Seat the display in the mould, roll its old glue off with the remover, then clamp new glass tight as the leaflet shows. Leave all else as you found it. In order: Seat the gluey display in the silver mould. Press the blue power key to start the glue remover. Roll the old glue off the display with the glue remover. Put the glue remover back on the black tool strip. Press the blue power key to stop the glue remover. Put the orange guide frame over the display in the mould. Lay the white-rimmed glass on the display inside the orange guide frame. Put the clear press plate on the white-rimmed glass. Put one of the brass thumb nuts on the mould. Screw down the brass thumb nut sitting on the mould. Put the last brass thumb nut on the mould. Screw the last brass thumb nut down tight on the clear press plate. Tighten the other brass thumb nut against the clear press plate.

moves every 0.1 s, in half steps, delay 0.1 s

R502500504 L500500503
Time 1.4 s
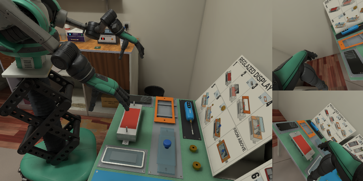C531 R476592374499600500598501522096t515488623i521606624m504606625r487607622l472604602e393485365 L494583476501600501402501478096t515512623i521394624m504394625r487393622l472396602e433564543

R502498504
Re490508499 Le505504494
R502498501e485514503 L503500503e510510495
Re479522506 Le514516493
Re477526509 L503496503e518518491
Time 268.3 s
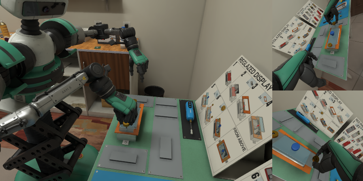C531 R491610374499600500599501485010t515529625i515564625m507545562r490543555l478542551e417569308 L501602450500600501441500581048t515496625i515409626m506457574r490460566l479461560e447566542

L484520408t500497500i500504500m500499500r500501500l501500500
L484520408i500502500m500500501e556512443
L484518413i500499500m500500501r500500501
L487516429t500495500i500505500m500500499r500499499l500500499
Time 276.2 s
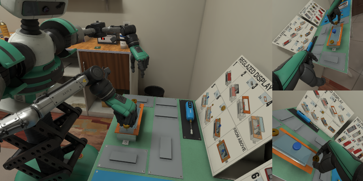C531 R491613375500600500599500485010t515530624i515565626m507545562r490543555l478542551e417569308 L503599461501600500440500580043t515493625i515414626m506456574r490460566l479461560e440564547

R501500498
R503500500
R502502501
R502504501
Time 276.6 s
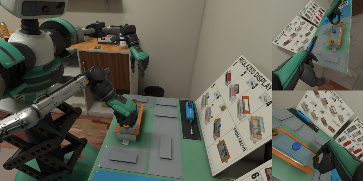C531 R491613375500600500599500485010t514529624i516564625m507545562r490543555l478542551e417569308 L503599461501600500440500580043t515493625i515414626m506456574r490460566l479461560e440564547

R499504502
hold
Rt502511497i501491498
R500502500
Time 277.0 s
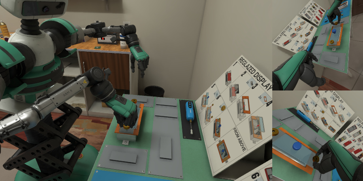C531 R491614375500600500599500485010t514529624i515564625m507545562r490543555l478542551e417569309 L503599461501600500440500580043t515493625i515414626m506456574r490460566l479461560e440564547

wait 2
R500500500t502508498i501493498
Rt501503499i500498499
Rt500499500i500501500
Rt500499500i500501500
Rt500498500i500502500
Rt500498500i500502500
Rt500494500i500506500m500499502r500499501l500499501
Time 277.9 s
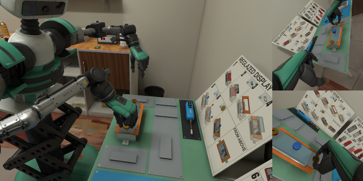C531 R491614375500600500599500485014t514527624i515566625m507545562r490543555l478542551e417569308 L503599461501600500440500580043t515493625i515414626m506456574r490460566l479461560e440564547

Rt501489500i500511500m500499506r500499502
Rt501485500i500515500m500499509r500498506l500499504
Rt501485501i500515500m500499507r500499504l501499504
Rt501491501m500500505r500499507l501499506
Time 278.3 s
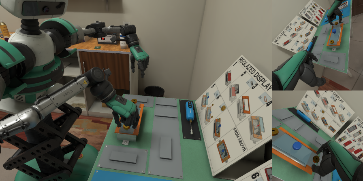C531 R491614375500600500599500485033t514514624i515580626m507543570r490541559l478540553e417569309 L503599461501600500440500580043t515493625i515414626m506456574r490460566l479461560e440564547

Rt500496500i500504500m500500503r500499505
Rr500499504l501499504
Rl500500502
Rr500500501
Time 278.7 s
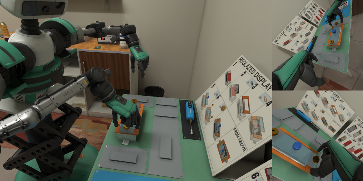C531 R491614375500600500599500485042t515508624i515586626m507543574r490540566l479539559e417569309 L503599461501600500440500580043t515493625i515414626m506456574r490460566l479461560e440564547

R497500500m500500501
R493500499
R492500501
R492500501
R492500501
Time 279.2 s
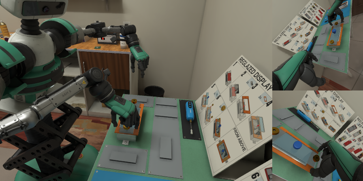C531 R490614375500600500599500485042t515508624i515586626m507543574r490540566l478539560e416569308 L503599461501600500440500580043t515493625i515414626m506456574r490460566l479461560e440564547

R492500501
R490498502
R490500502
R492500501
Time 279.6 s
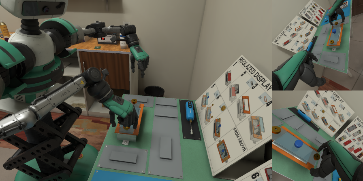C531 R488614375500600500599500485042t515508624i515586626m507543574r490540566l478539560e416569308 L503599461501600500440500580043t515493625i515414626m506456574r490460566l479461560e440564547

R492500501
R492500501
R490500499
R482500493
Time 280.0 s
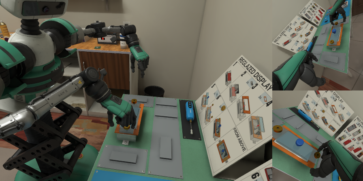C531 R487614375500600500599500485042t515508624i515586626m507543574r490540566l478539560e415569307 L503599461501600500440500580043t515493625i515414626m506456574r490460566l479461560e440564547

R475500484
R472500484
R472500490
R472500502i500494500
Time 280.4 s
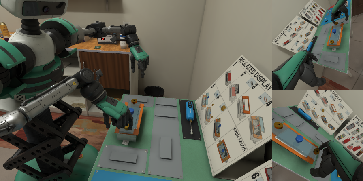C531 R482614373500600500599500484045t515508624i515591625m507543574r490540566l478539560e409568305 L503599461501600500440500580043t515493625i515414626m506456574r490460566l479461560e440564547

R471500512i500493500
R473498522i501492500
R483498530i503492501
R498498533i503494501
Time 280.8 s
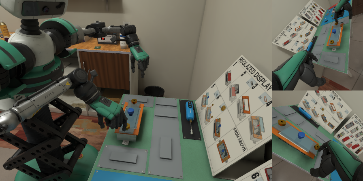C531 R477614374500600500599500484042t515508624i513585625m507543574r490540566l478539560e409569305 L503599461501600500440500580043t515493625i515414626m506456574r490460566l479461560e440564547

R512500529i503498501
R524500518i500502500
R530500507i500505500
R528498498i499507499
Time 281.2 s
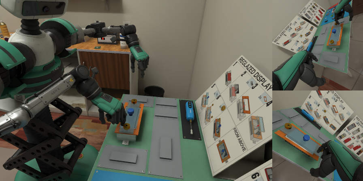C531 R480614379500600500599500485039t515508624i516580626m507543574r490540566l478539560e415570308 L503599461501600500440500580043t515493625i515414626m506456574r490460566l479461560e440564547

R523498488i499509499
R517498477i498510499
R510498469i497510500
R501498464i497509500
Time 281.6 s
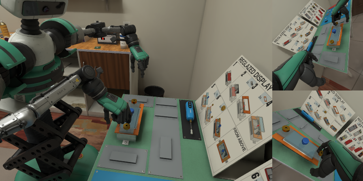C531 R484614378500600500599500486042t515508624i518587625m507543574r490540566l478539560e415570307 L503599461501600500440500580043t515493625i515414626m506456574r490460566l479461560e440564547

R490500468i496502500
R481500479i497497500
R479500490i498496500
R475500502i500495500
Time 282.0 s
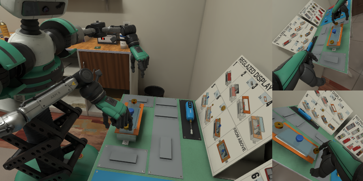C531 R482614372500600500599500485045t515507624i513592625m507543574r490540566l478539560e409569305 L503599461501600500440500580043t515493625i515414626m506456574r490460566l479461560e440564547

R473500511i501495500
R475500521i502494500
R484500528i503493501e519498506
R498500533i503494501
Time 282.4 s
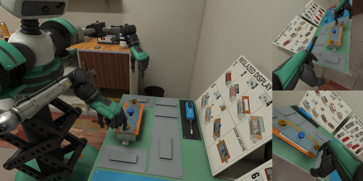C531 R477614374500600500599500483043t515507624i512588624m507543574r490540566l478539560e409569305 L503599460501600500440500580043t515493625i515414626m506456574r490460566l479461560e440564547

R513500532i503497501
R526500522i503500500
R532500509i502503500
R529498496i501505500
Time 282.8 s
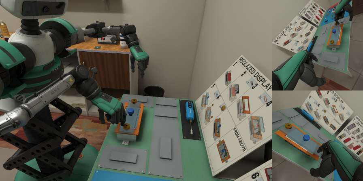C531 R480614380500600500599500485039t515508624i516580625m507543574r490540566l478539560e416570308 L503599461501600500440500580043t515493625i515414626m506456574r490460566l479461560e440564547

R523498488i500508500
R515498479i498509500
R509500474i498510500
R505500475i496509499
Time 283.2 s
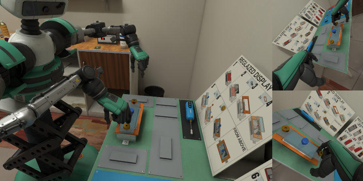C531 R484614378500600500599500486041t515508624i519585626m507543574r490540566l478539560e415570307 L503599461501600500440500580043t515493625i515414626m506456574r490460566l479461560e440564547

hold
Ri497499500
Ri498496500
Ri499495501
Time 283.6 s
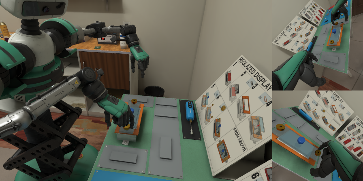C531 R484614375500600500599500485045t515508624i514592625m507543574r490540566l478539560e414569307 L503599461501600500440500580043t515493625i515414626m506456574r490460566l479461560e440564547

Ri499494500 L500500500
R497500497i500493501
R493500489i501493500
R489500482i501492501
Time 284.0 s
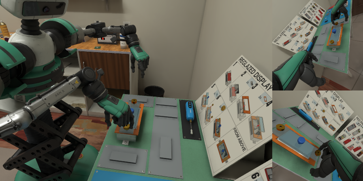C531 R484614375500600500599500485045t515507624i513591625m507543574r490540566l478539560e413569307 L503599461501600500440500580043t515493625i515414626m506456574r490460566l479461560e440564547

R482498484i501491500
R477498491
R470500501i501491500
R468500513i502491501
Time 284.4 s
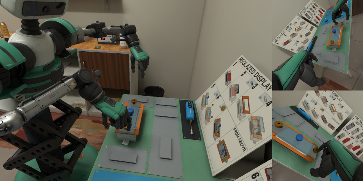C531 R481614372500600500599500484043t515507624i513588625m507543574r490540566l478539560e408568305 L503599461501600500440500580043t515493625i515414626m506456574r490460566l479461560e440564547

R473498522
R484498528
R500498528i501500500
R513500524i500505500
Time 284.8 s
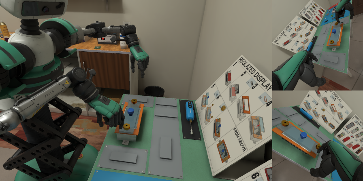C531 R477614376500600500599500484039t515507624i515580626m507543574r490540566l478539560e411569306 L503599461501600500440500580043t515493625i515414626m506456574r490460566l479461560e440564547

R525500516i500506500
R530500507
R528498498i499507499
R524498487i499509499
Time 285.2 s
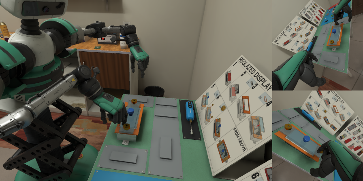C531 R481614380499600500599501485039t515508624i516580626m507543574r490540566l478539560e416571308 L503599461501600500440500580043t515493625i515414626m506456574r490460566l479461560e440564547

R517498477i498510499
R510498469i497510499
R501498464i497508499
R490500468i496501500
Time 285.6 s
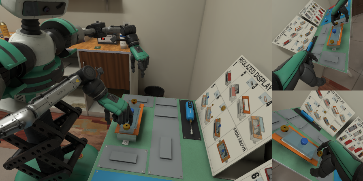C531 R484614377500600500599500485045t515508624i516592625m507543574r490540566l478539560e413570307 L503599461501600500440500580043t515493625i515414626m506456574r490460566l479461560e440564547

R481500479
R478500489i499496500
R475500502i500495500
R473500511i501495501e493492496
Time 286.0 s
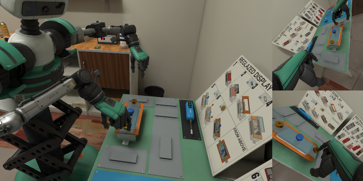C531 R481614372500600500599500484045t515507624i513591625m507543574r490540566l478539560e408569305 L503599461501600500440500580043t515493625i515414626m506456574r490460566l479461560e440564547

R475500521i502494501
R484498528i503492501
R498500533i504492501
R511500536i504495501
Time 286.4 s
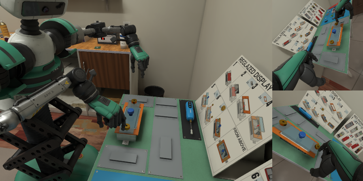C531 R477614375500600500599500483042t515507624i513585625m507543574r490540566l478539560e411569306 L503599460501600500440500580043t515493625i515414626m506456574r490460566l479461560e440564547

R526500522
R532498509i501501500
R528498498i500504500
R520500488i499506500
